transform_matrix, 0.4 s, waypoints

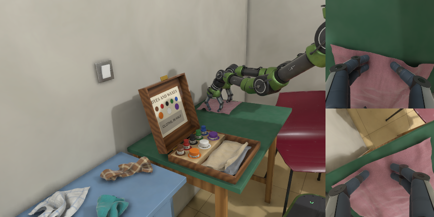R 790 -192 798, -3 1 -100, -98 21 3, 47, tips 0 -32 145, 12 31 146, -12 32 146. L 746 10 797, -3 -1 -100, 96 27 -3, 47, tips 0 32 145, 12 -31 147, -12 -31 147. Base. Camera -84 1207 1357, 70 -62 -34, -68 -72 -10
right matrix: -0.209 -0.977 -0.026 0.790 -0.978 0.209 0.007 -0.192 -0.002 0.027 -1.000 0.798; gripper: 0.047; thumb: 0.000 -0.032 0.145; index: 0.012 0.031 0.146; middle: -0.012 0.032 0.146
left matrix: -0.266 0.964 -0.026 0.746 0.964 0.266 -0.009 0.010 -0.001 -0.027 -1.000 0.797; gripper: 0.047; thumb: 0.000 0.032 0.145; index: 0.012 -0.031 0.147; middle: -0.012 -0.031 0.147
base: 0.000 0.000 0.000

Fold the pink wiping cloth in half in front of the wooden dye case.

right matrix: -0.209 -0.978 -0.020 0.790 -0.978 0.209 0.010 -0.192 -0.005 0.022 -1.000 0.792; gripper: 0.038; thumb: 0.000 -0.029 0.145; index: 0.012 0.029 0.146; middle: -0.012 0.029 0.146
left matrix: -0.263 0.964 -0.035 0.745 0.965 0.263 -0.006 0.010 0.003 -0.035 -0.999 0.791; gripper: 0.030; thumb: 0.000 0.019 0.143; index: 0.012 -0.021 0.145; middle: -0.012 -0.021 0.145
